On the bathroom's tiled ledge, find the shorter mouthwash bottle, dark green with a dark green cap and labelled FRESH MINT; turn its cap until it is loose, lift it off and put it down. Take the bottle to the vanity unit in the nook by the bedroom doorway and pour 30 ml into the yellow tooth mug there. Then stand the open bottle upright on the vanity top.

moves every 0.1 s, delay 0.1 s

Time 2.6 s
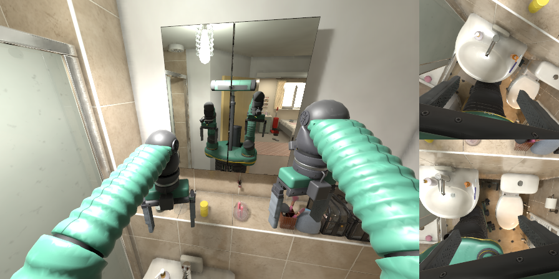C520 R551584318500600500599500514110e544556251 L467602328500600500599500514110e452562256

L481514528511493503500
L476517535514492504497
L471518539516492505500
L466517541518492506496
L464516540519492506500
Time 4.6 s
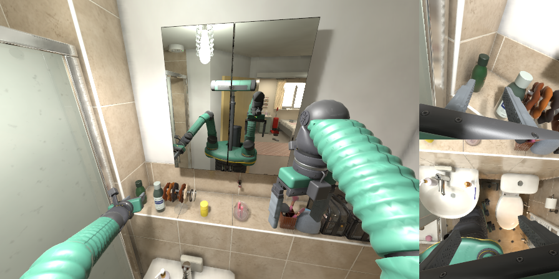C520 R551584318500600500599500514110e544556251 L402627388480539590597494524050e444566265

L483522509501510504500e483516524
L492516502499508503500
L498508499499505501500
hold
hold
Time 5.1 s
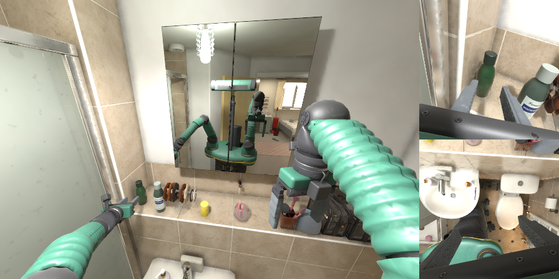C520 R551584318500600500599500514110e545556251 L396637392490538592599500511044e439571272

hold
L500499499
hold
hold
L500497497
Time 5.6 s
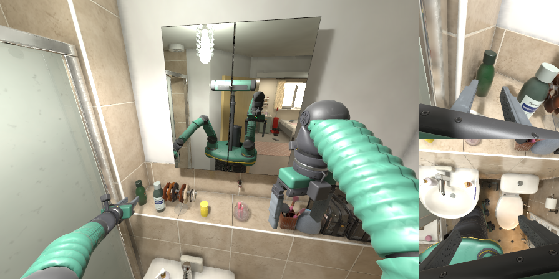C520 R551584318500600500599500514110e545556251 L396637392490538592599499511044e439571272

hold
L500497498
hold
hold
hold
L498499509
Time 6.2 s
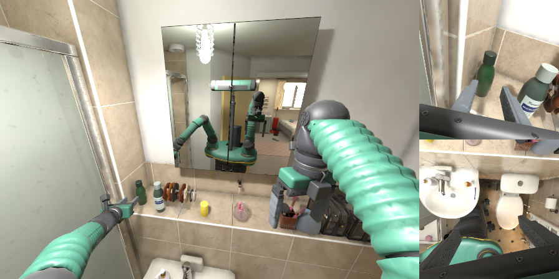C520 R551584318500600500599500514110e545556251 L396636392490538592599499511044e438570272

L496501521500500501500
L492502533
L491503539
L491502538
L494500533501500500500
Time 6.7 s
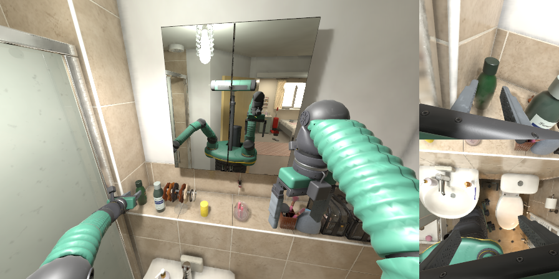C520 R551584318500600500599500514110e545556250 L392638409490538592599500511044e433581282

L495497527
L496496523
L498496521
L498497518
L498498515
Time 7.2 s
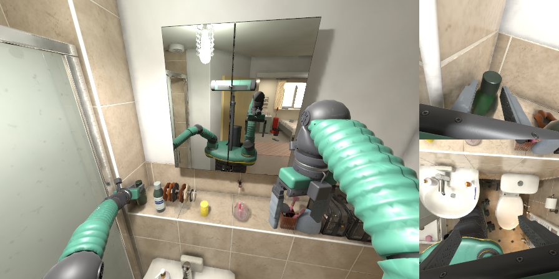C520 R551584317500600500599500514110e545556251 L391638421490538592599500510044e430590289

L499498512
L500498509
L500497505
hold
L501498499
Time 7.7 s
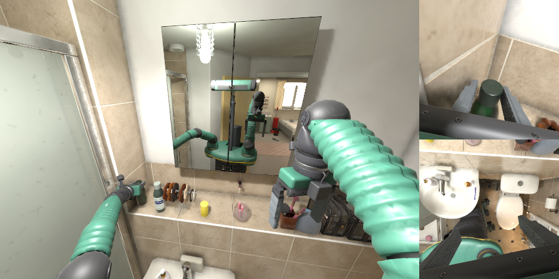C520 R551584317500600500599500514110e545556250 L390638426490537592599500511044e429597293

hold
hold
hold
L500498498500500500460
L500497498500500500460
L501496498500500500460
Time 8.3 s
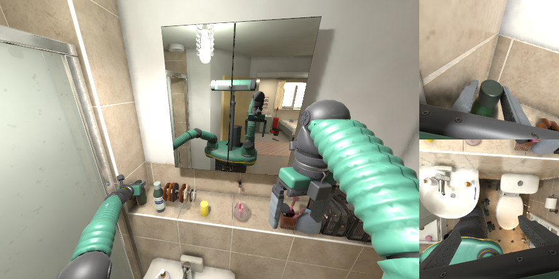C520 R551584317500600500599500514110e545556250 L390638426490537592599500511037e429597293

L502495498500501500490
L505493497500503500490
L508493496501505500490
L509495496501507500500
L509498497500509500500
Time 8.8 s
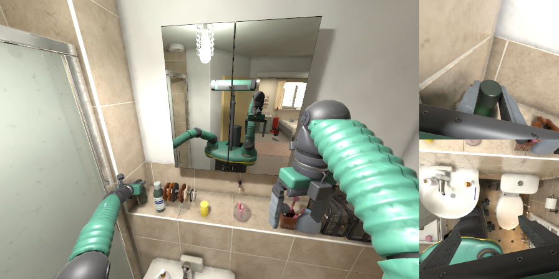C520 R551584317500600500599500514110e545556250 L392636426496537593600500504035e428596292

L506501497500507500500
L504503498500504500500
L503502498
L502500498
hold
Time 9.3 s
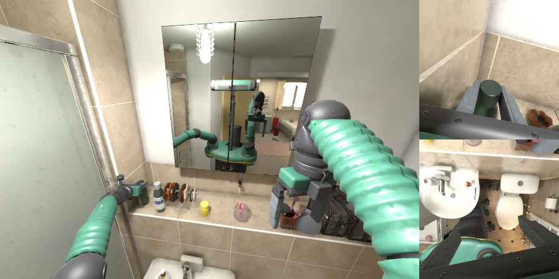C520 R551584317500600500599500514110e545556250 L394638426502537593600500497035e427598293

L501499497500500500536
hold
hold
hold
hold
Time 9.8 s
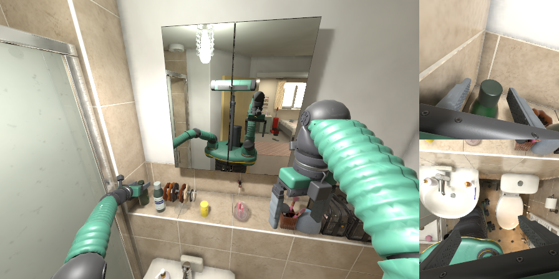C520 R551584317500600500599500514110e545556250 L394638426502538593600500497071e427598293

hold
L501499499
L501504501
L501511504
L500520505
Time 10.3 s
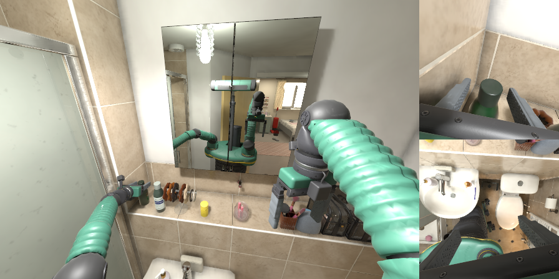C520 R551584317500600500599500514110e545556251 L394640427503538593600500497071e426599293

L500526506
L500531503
L500531500
L501525498
L501516497
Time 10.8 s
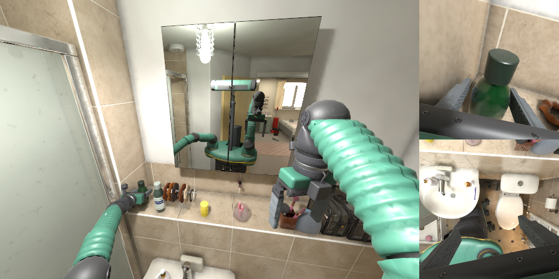C520 R551584317500600500599500514110e545556250 L394656429503538593600500497071e424608296

L501507497
hold
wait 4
L501498498
L502498498
hold
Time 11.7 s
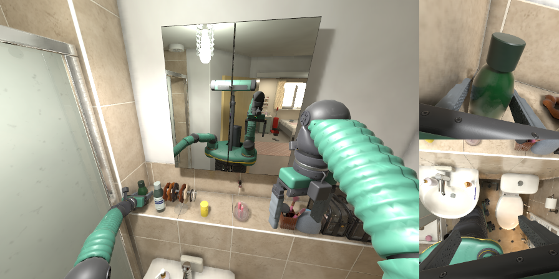C520 R551584317500600500599500514110e545556250 L395658429503538593600500497071e424609297

L501498498
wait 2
L500498498501500500460
R500499499500501500500 L500498497501500500460
R495501499500504500500 L500496495500500500460
R490504500500508500495 L501494491500500500460
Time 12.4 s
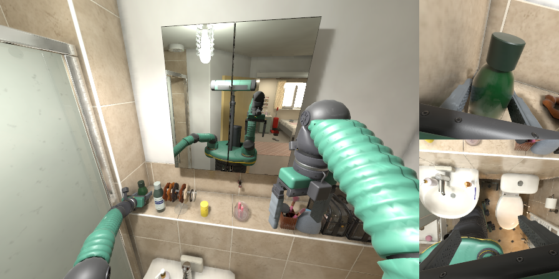C520 R551584318500600500599500513110e545556250 L394658428502537593600500497057e423608296

R484506501500512500500 L501491482500500500490
R479507502500515500496 L500489473500500500490
R477508502501517500500 L500489463500500500490
R476509502501518500496 L500491456
R476509503501519501500 L500493450
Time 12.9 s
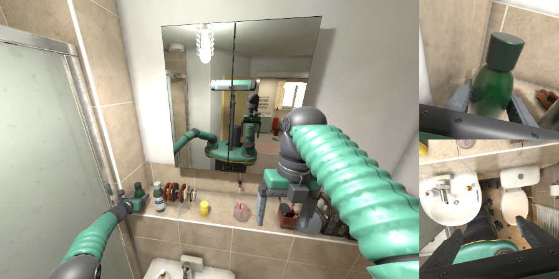C520 R541589319501600500599499487097e544556249 L394655416502537593600500498057e424592288

R475509503500519501497 L501495446
R476510503500519501500 L506496445500503500500
R476510504500519501496 L514496448500505500500
R476510504501519500500 L530496456499510500500
R475509504501519500496 L544496464499514500500
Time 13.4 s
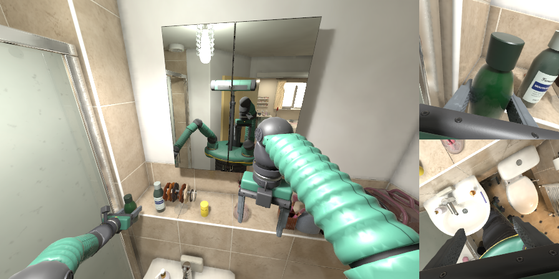C520 R529594322500600499590500457090e542556251 L396653392504537593600500495057e426578277

R476509504501519501500 L552496468500516500500
R476510504500519501496 L554496469500517500500
R476510503500518501500 L554496469500517500500
R476509503500518500497 L554495468500517500500
R476509503501519500500 L554495467500518500500
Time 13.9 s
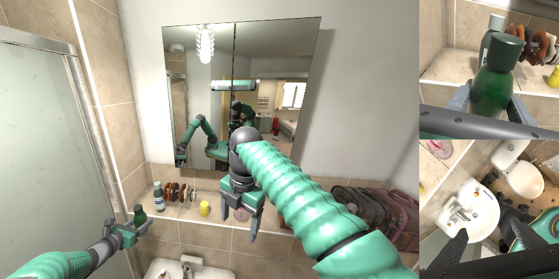C520 R516600324500600500570500429082e539557254 L421652375528537589595501470057e430570268

R476510504501519501496 L553496467500518500500
R476510503500519501500 L553496467499517499500
R476510504500519501496 L554496467499517499500
R476509504501519500500 L554495467500517500500
R476509504501518500497 L553496467500517500500
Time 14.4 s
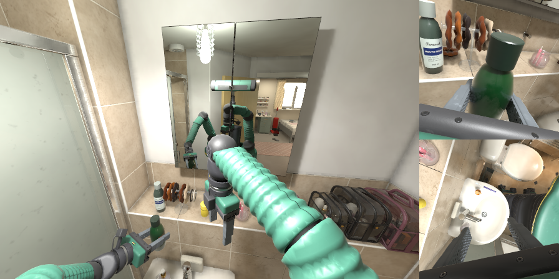C520 R502605327500600499542499409071e535558259 L448651358553537576582500443057e434565261

R475509503500518501500 L553496466500517500500
R476509503500519501496 L552496466500517500500
R476510504501519500500 L548495468500516500500
R476510504501518500497 L543496471500514500500
R477508503501517501500 L533497477500511500500
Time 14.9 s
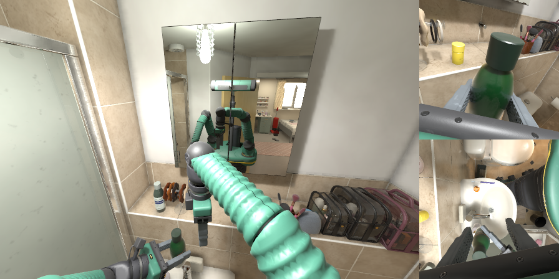C520 R487612330501600500505500400061e527562266 L476649340573537557561501421057e440561255

R480507502500516501500 L524497483500508500500
R485506501500512501500 L514497490500505500500
R490504501500508500500
R495501500501504500500
hold
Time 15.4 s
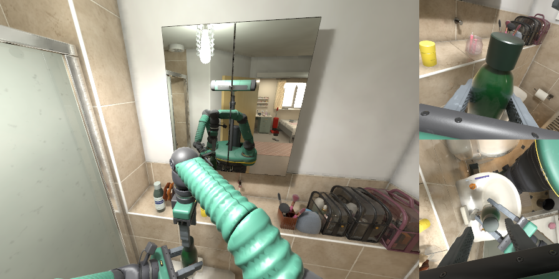C520 R479615332501600500482500402061e523564269 L484649335578537549553501415057e441561254

R501498498500501501500
hold
R502499499500500500500
hold
hold
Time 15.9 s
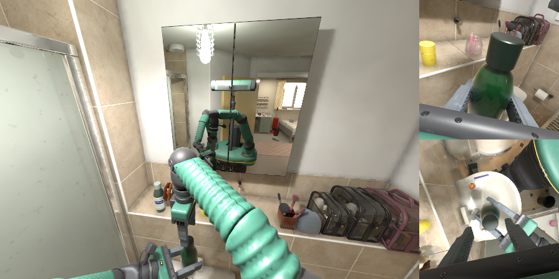C520 R479615332500600500481500402061e523564269 L484649335578537550553501415057e441561254

L501499500
hold
hold
hold
R500510498500500500495
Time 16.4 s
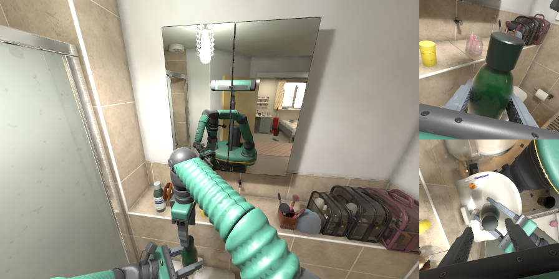C520 R479615332500600500482500402061e523564269 L484649335578537550553501415057e441561254

R499522497500500500491
R499528497
R499525497
R500515498
hold
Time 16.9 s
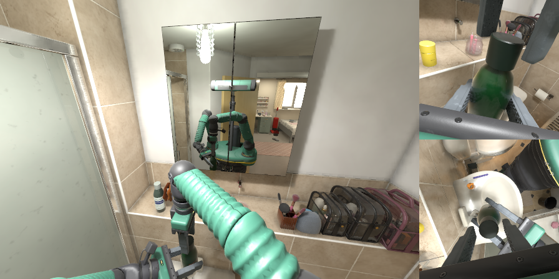C520 R478627331501600500482500402052e524563268 L484649335578537550553501415057e441561254

R501499499501500501500
R501498499501500501460
R501498498500500500460
R501498498500500500460
R501499498500500500464
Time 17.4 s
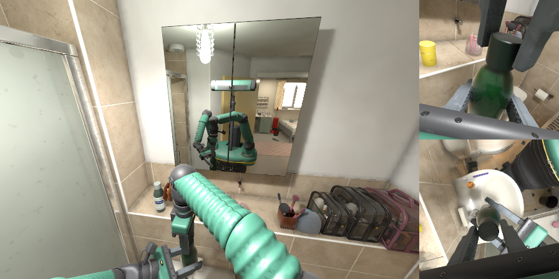C520 R478628331500600500481500402034e524563268 L484649335578537550553501415057e441561255

R501499498500497500500
R501499498500485500500
R501499498500470500500
R501498498500457500500
R501498499500449500500
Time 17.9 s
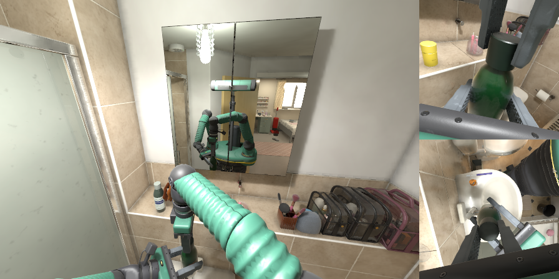C520 R478628331500600501510501401034e525563268 L484649335578537551554501416057e441561254

R501499499500446500500
R501499499500446500500
R501499499500446500500 L501498498500500500500
R501498499500447500500
R501498499500447500500
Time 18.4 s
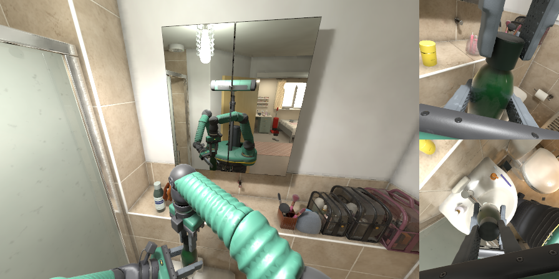C520 R478627331500600500588500453034e527563269 L484649335578537550553500415057e441561254

R501499499500446500500
R501499499500446500500
R501499499501447500500
R500499499501447500500
R500498499500446500500
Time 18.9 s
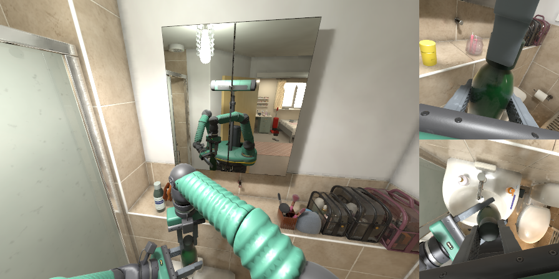C520 R478627331500600500593500537034e528563270 L484649335579537549553500415057e441561255

R500499499500446500500
R500499499500446501500
R500499499500447501500
R500499499501447500500
R500499498501446500500
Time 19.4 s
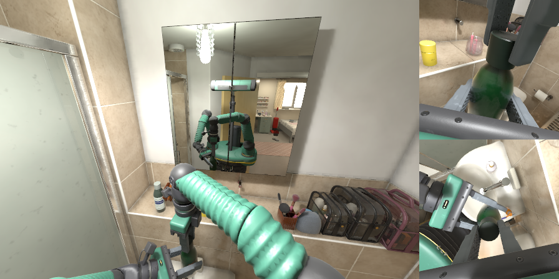C520 R478627331500600500512500599034e530564272 L484649335579537550553500415057e440561255

R500499498500446500500
R500499499500446501500
R500499499500446501500
R500499498500447501500
R500498498500447500500
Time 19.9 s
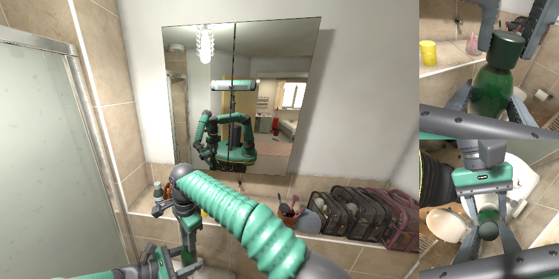C520 R478627331500600500424500565034e532564275 L484649335578537550553501415057e441561254

R500498498500446500500
R500499498500447501500
R500499498500453501500
R501498498500462500500
R501495498500477500500
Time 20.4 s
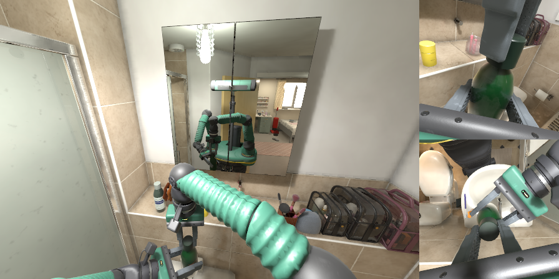C520 R478627331500600500402500480034e534565277 L484649335579537550553501415057e441561254

R501492498
R501493498
hold
hold
hold
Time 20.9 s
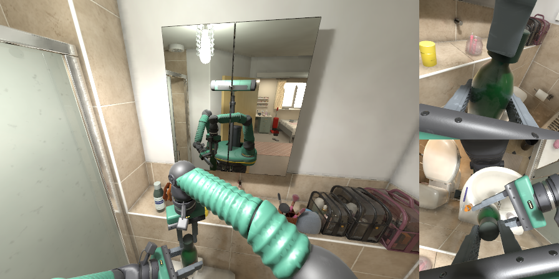C520 R478625331500600500406500467034e534565277 L484649335578537550553501415057e441561254

R501492499499501500500
R504485500499502500500
R516485508500505500500
R530489516500507500500
R541496522500508500500
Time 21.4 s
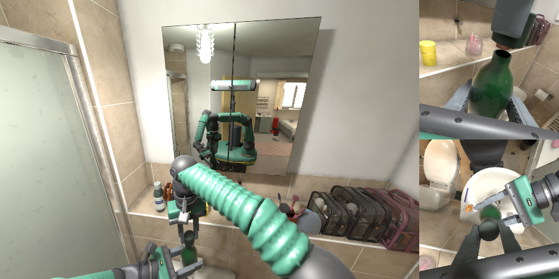C520 R482620334500600500404500472034e536565278 L484649335578537550553500415057e441561254

R546503524500509500500
R546512523500509500500
R545519522500508500500
R544523520501508500500
R543523520501508500500
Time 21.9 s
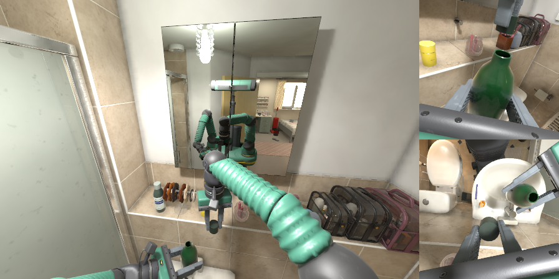C520 R502625345499600499401499485034e542565278 L484649335578537550553500415057e440561254

R543522520501509499500
R543523520500509499500
R543523520500508500500e518510513
R543523521501508500500
R543522521501508500500
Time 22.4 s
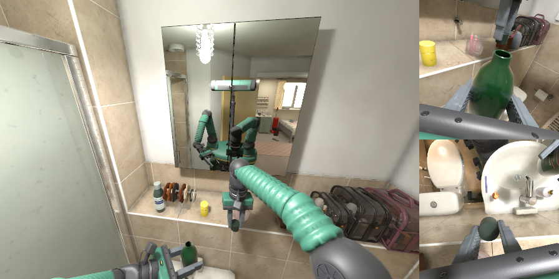C520 R527639358499600499400499502034e552569284 L484649335578537550553500415057e441561254

R543522520501508499500
R543523520501509499500
R542523520500509500500
R542522521501508500500
R541522521501508499500
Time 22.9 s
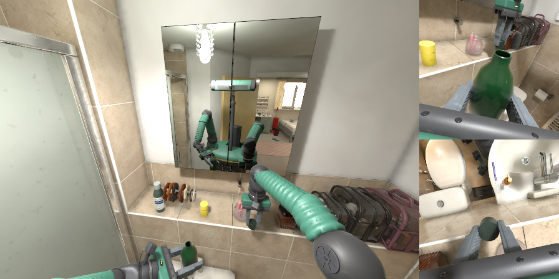C520 R549652369499600499402499517034e560578293 L484649335578537550553501415057e440561254

R533522520501506499500
R521521520501504500500
R510520519
R503519516
R500515510
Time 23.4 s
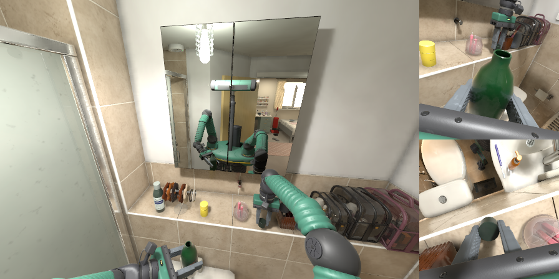C520 R562664380499600499403499525034e562591303 L484649335578538550553501415057e440561254

R499509504
R499505500
R499503498
hold
hold
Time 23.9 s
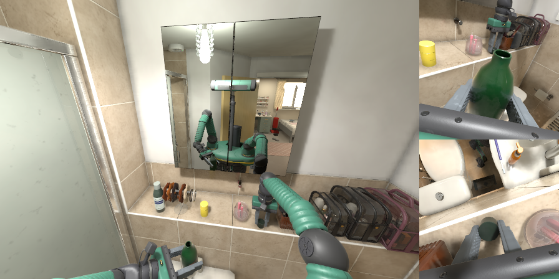C520 R562668383500600500403500525034e563593305 L484649335578537550553501415057e440561254

hold
R500499500500500500500
hold
hold
R499499498
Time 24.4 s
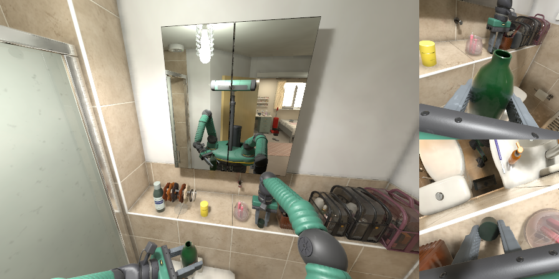C520 R562668383500600500403500525034e562593305 L484649335578537550553500415057e440561254

R500498498
hold
hold
hold
hold
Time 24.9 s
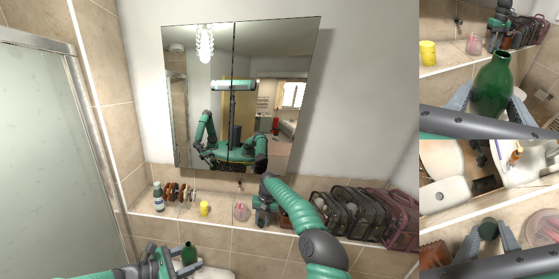C520 R563668383500600500403500525034e562593304 L484649335578537550553500415057e440561254

R499498498500500500519
hold
hold
hold
R499497498
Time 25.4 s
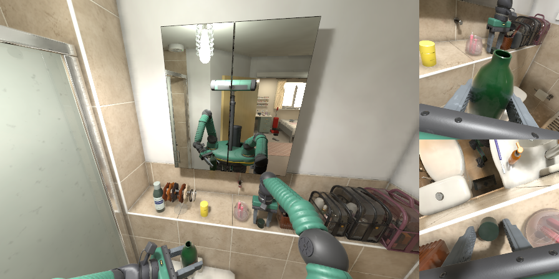C520 R562668383500600500403500525053e562593304 L484649335578537550553500415057e440561254

R499493498
R498486498
R498480498
R498479495
R498482490
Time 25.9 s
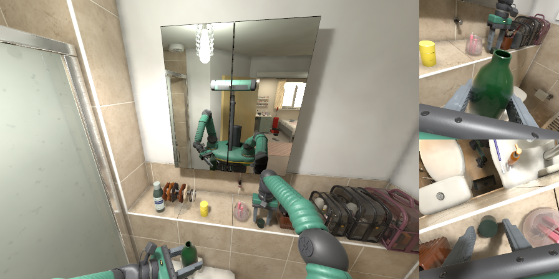C520 R562662383500600500403500525053e561591303 L484649335578537550553500415057e440561254

R497486478500504500500
R494488461500512500500
R491492447500517500500
R490497441499519500500
R489502442499519500500
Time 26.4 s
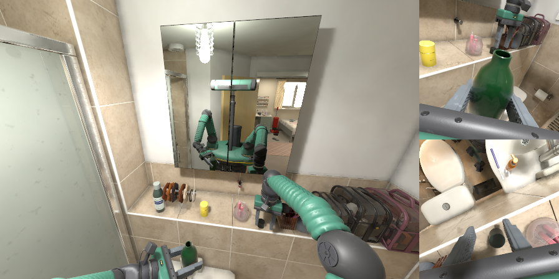C520 R560658368500600501408500539053e562577290 L484649335578538549553500415057e440561253

R488506446499519500500
R485510453499519501497
R482512462499519501500
R479512468499519500497
R478512472499519500500
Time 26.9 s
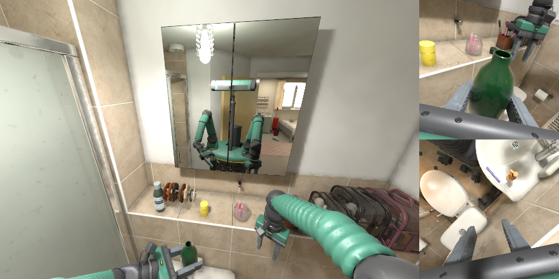C520 R552663342500600501429499570046e554562269 L484649335578537550553501415057e440561254

R477513473499520500497
R477513473499520500500
R477513472500519500497
R477512472500519501500
R478512473500519501497
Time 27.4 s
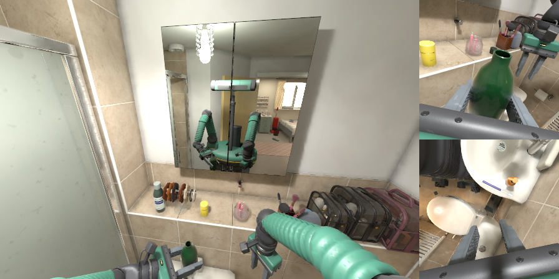C520 R541670328500600500458500591040e548559262 L484649335578537549553500415057e440561254

R478513473500519500500
R479512474500518500500
R480511476499517500500
R484509480499514501496
R488506485500511501500
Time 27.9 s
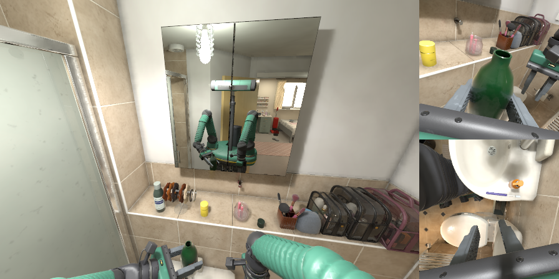C520 R531677317500600500487500599037e545558258 L484649335578537550553500415057e440561255

R493503490500507500500
R497501494
hold
hold
hold
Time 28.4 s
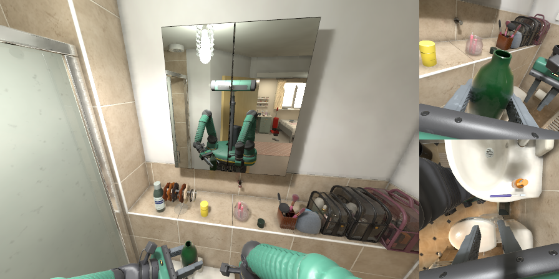C520 R527679312500600500498500600033e544557257 L484649335578537550553500415057e440561255

hold
hold
R500497498
hold
R500498498
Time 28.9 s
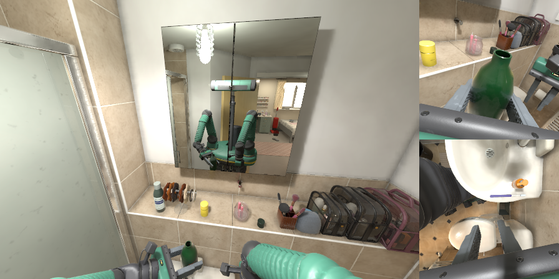C520 R527679312500600500498500600033e544557257 L484649335578537550553500415057e440561255

hold
hold
hold
B500500498
B500500494
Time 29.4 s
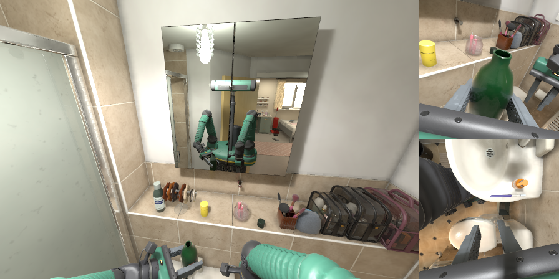C520 R527679312500600499498501600033e544557257 L484649335578537550553500415057e440561255

B500500490
B500499485
B500499481
B500499477
B500500473
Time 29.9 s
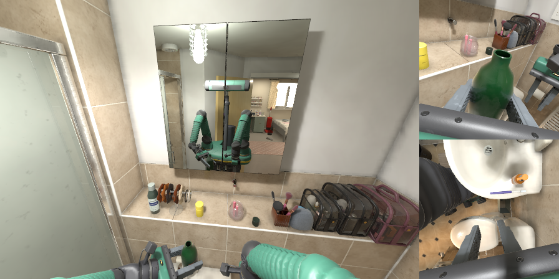C520 R527679312500600500498500600033e544557257 L484649335578537550553500415057e441561255

B500499469
B500499465
B500499461
B500499457
B500499453
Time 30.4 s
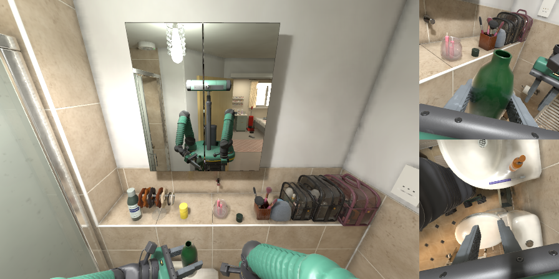C520 R527679312500600500498500600033e544557257 L484649335578537550553500415057e441561255

B500499450
B500498446
B500498443
B500498440
B500498437
